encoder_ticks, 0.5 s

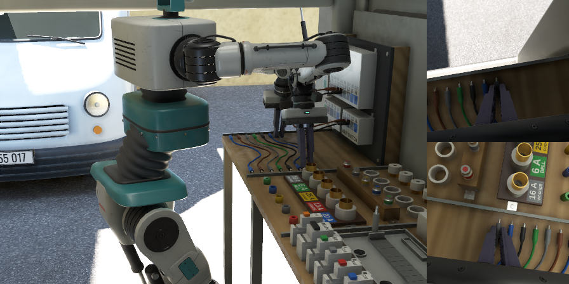R joints 94 23 -113 94 -88 84 -1, 432 -155 15, -8 -26 -96, -95 32 0, 10. L joints 74 20 -84 77 62 -97 125, 544 154 15, 10 26 -96, 93 -36 0, 10. Torso joints 337. Base. Camera -511 -1349 540, 44 85 -29, 88 -47 -1
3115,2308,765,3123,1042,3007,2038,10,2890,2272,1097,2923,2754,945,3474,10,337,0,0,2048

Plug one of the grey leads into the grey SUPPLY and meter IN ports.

3135,2320,782,3142,1054,3014,2036,0,2903,2281,1121,2940,2778,928,3466,0,337,0,0,2048
